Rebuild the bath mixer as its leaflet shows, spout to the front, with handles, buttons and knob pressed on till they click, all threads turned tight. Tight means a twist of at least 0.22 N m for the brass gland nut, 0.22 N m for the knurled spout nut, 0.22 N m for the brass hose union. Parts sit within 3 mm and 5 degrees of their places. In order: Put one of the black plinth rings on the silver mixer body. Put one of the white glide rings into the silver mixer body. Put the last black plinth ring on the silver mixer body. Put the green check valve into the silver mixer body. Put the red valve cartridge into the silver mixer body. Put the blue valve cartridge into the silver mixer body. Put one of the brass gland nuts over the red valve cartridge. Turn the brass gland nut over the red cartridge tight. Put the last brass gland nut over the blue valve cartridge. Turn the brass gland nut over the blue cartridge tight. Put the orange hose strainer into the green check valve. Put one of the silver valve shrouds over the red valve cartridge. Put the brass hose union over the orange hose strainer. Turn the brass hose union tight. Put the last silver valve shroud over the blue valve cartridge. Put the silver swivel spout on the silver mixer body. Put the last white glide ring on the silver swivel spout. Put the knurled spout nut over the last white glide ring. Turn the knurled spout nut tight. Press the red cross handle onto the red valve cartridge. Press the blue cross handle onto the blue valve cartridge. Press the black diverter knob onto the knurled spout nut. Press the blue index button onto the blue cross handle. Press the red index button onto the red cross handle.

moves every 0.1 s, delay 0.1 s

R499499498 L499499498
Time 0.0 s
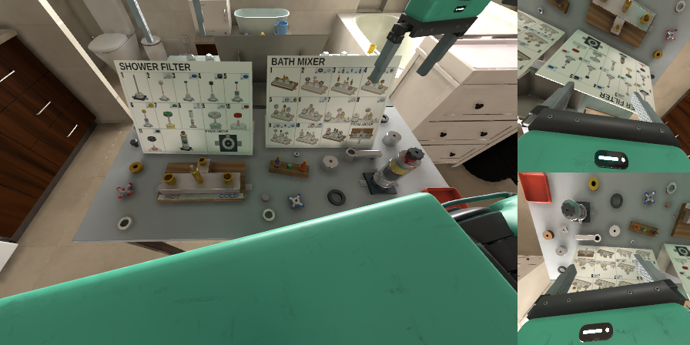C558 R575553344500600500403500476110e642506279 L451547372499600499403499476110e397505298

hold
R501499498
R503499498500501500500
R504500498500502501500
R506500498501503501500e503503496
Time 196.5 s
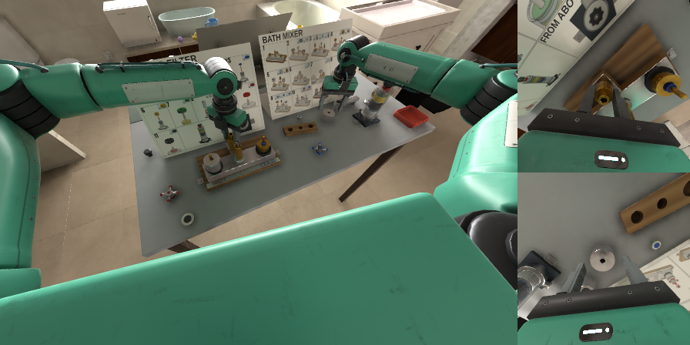C558 R573620403500600500400500508071e625556325 L476616354500600499588500452033e394545311

L499499499500446500500e503496501
L500499499500447500500
L500499498500447500500e503496501
L499499498500447499500
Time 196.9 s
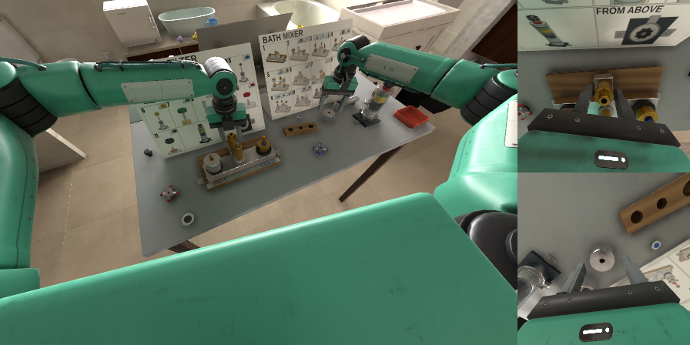C558 R573620402500600500400500508071e626556325 L476616354500600500596500527043e395544311

L499499499500448499500e503497501
L499499499499446500500
L500499499499447500500e504494501
L500499499500447500500
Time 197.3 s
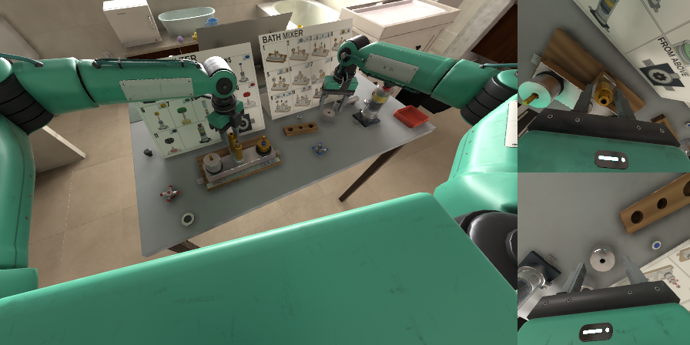C558 R573620402500600500400500508071e626556325 L476615354500600499549501587043e395542311

L500499498500446500500
L499499498500447499500e501497500
L499499499500447499500
L499499499500447500500e504495501
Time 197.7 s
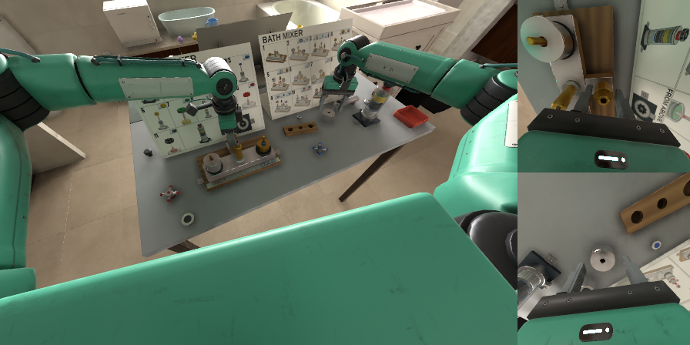C558 R573620402500600500400500508071e626556325 L476615354500600500474500597043e395540311

L500500499499446500500
L499499499500447500500e504495501
L499499499500447499500e503493500
L499498498500447499500
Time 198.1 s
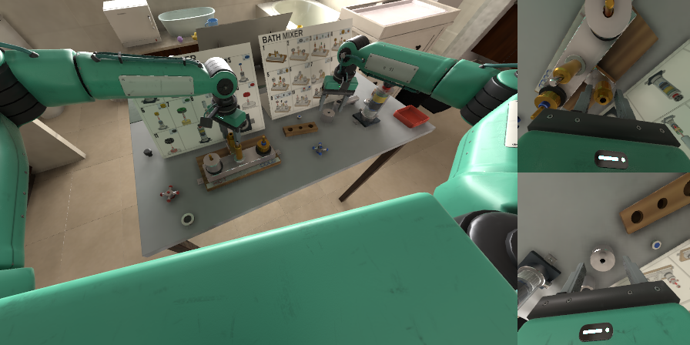C558 R573620402500600500400500508071e626556325 L476616354500600500409500541043e396536311

L499499498499447499500e503494500
L500499499500447500500
L500499499500447500500
L499499498500447500500e504493500
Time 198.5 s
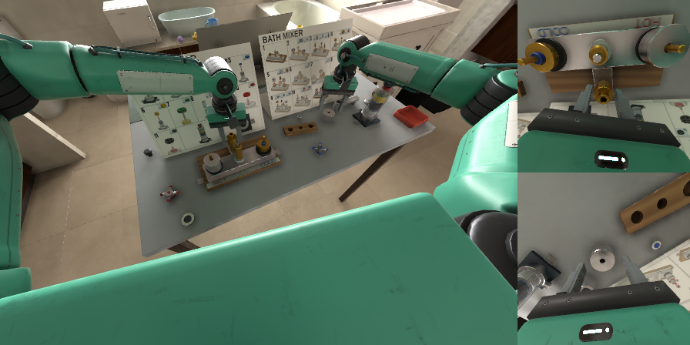C558 R573620402500600500400500508071e626556325 L476616354500600500403500474043e397534311

L499499499500446499500
L500499499500447499500e505492500
L500499499500447499500
L499499499500450500500e506491500
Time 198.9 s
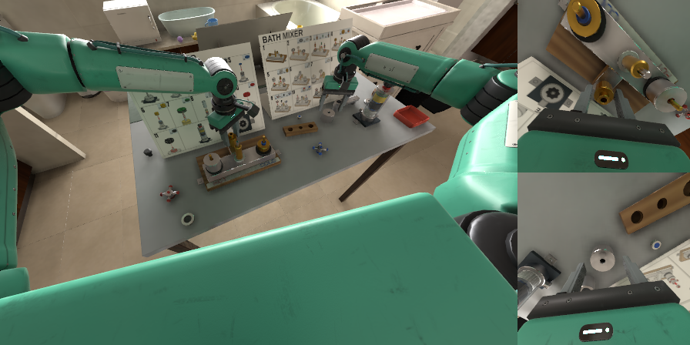C558 R573620402500600500400500508071e626556325 L476616354500600500450500413043e399530310

L499499498500469500500
L499499499500488500500
L499499499
L499499499500500500460
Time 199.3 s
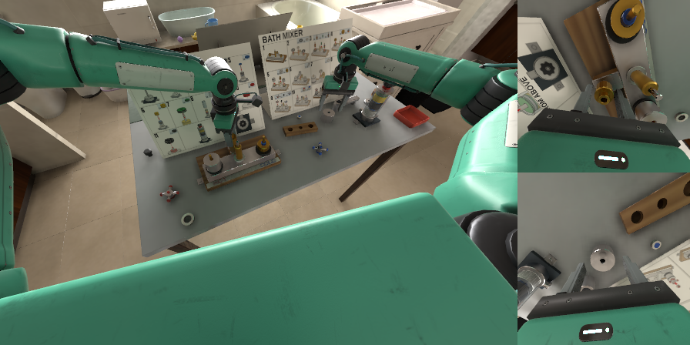C558 R573620403500600500400500508071e626556325 L476615354500600500487500401043e400527310

L499499498500501500460
L500499499500501500463
L500499499
L500499499500504500500
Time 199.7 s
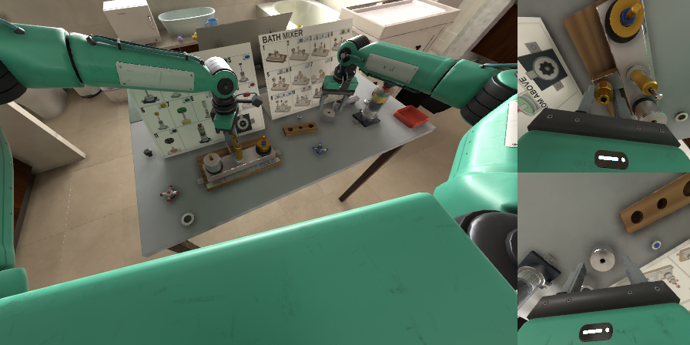C558 R573620403500600500400500508071e626556325 L476615354500600499486499401034e400528310

L500499499500522500500
L500499499501541500500e497510502
L499499499501551500500
L499499499500553500500e497509501
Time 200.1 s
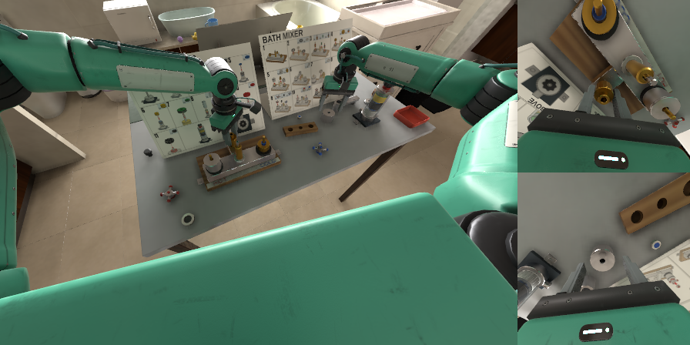C558 R573620402500600500400500508071e626556325 L476616354500600500441499419034e399531310

L499499499500554500500
L499499499501554500500
L499499499501554500500e499510502
L499499499500553500500
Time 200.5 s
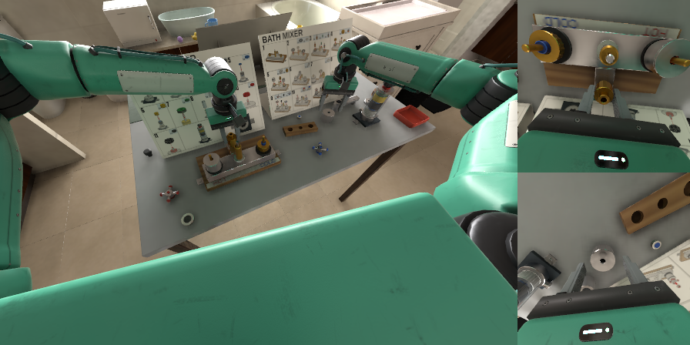C558 R573620402500600500400500508071e626556325 L476616354500600500401500486034e397534310

L499499499500553500500e498509501
L499499499500553500500
L498499499501552500500e499507501
L498499499501553500500
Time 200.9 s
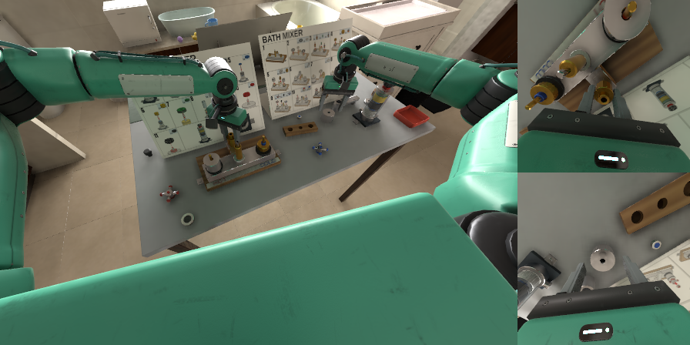C558 R573620402500600500400500508071e626556325 L476616354500600499414500552034e396537311

L498499499501554500500
L498499499501553501500e499508501
L498499499501553501500e501503501
L498499499501553501500
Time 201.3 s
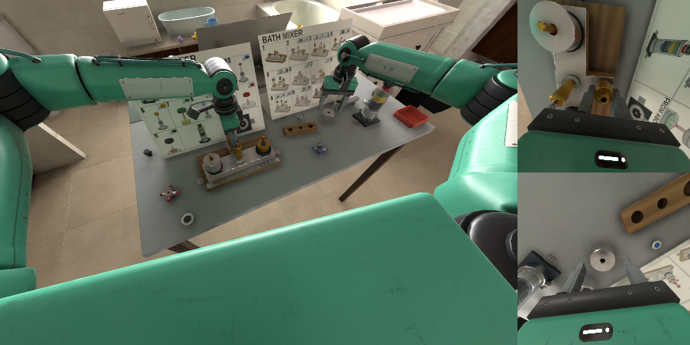C558 R573620402500600500400500508071e626556325 L476616354500600499475501597034e395540311

L498499499501554501500
L497499500501553500500e500506501
L497499500501553500500
L498499500501553500500e499504500
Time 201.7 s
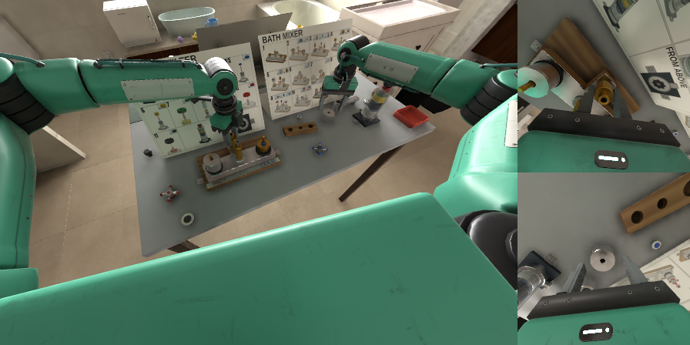C558 R573620402500600500400500508071e625556325 L476616354500600499552501586034e395543311

L498499500501553500500
L498499500501554500500e499504500
L498499500502553500500
L498499500502553500500e499504500
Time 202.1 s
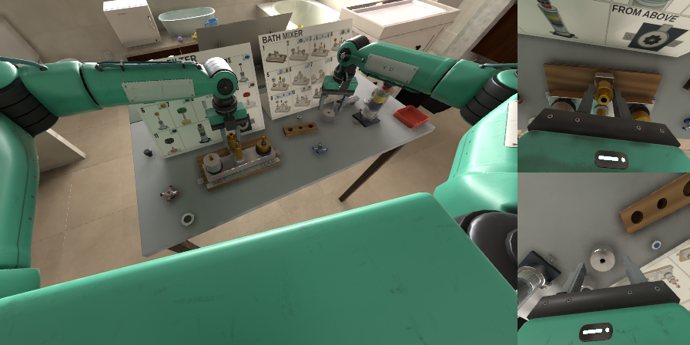C558 R573620403500600500400500508071e625556325 L476616354500600499597501524034e395544311

L498499500501553500500
L498499500500549500500e500502500
L498499500500531500500
L499499500500512500500
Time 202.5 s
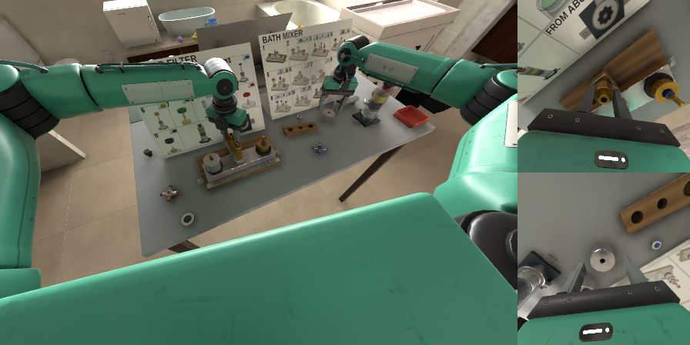C558 R573620403500600500400500508071e625556326 L476616354500600499588500452034e394545311

hold
hold
L499499499500500500500
hold
hold
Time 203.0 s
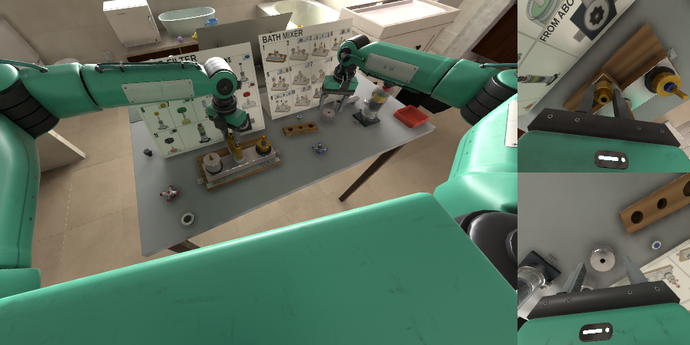C558 R573620403500600500400500508071e626556325 L476616354500600499586500449034e394545311

hold
L499499499500500500500
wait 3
L499499499500496500510
L499499499500477500509
L499499500500457499500
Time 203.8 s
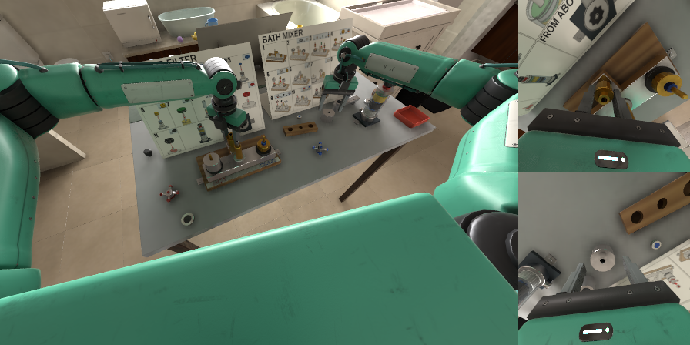C558 R573620403500600500400500508071e626556325 L476616354500600499589500454043e394545311

L500499500500448499500e503496501
L500499499500447500500
L500499498500447500500
L499500498500447500500e503497501
